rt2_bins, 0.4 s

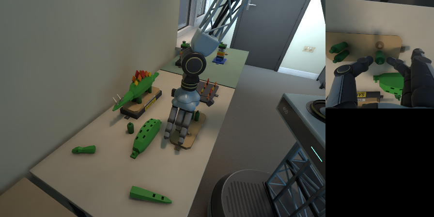R 553 -45 64, 2 6 -100, 35 93 6, 37, tips 0 -30 175, 30 98 176, 0 30 177, -30 98 176. Base. Camera 586 510 569, 8 -79 -61, -99 -12 2

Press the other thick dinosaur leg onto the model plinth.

0 173 132 164 128 128 128 156 128 125 128 128 134 123 128 131 129 128 134 123 128 128 128
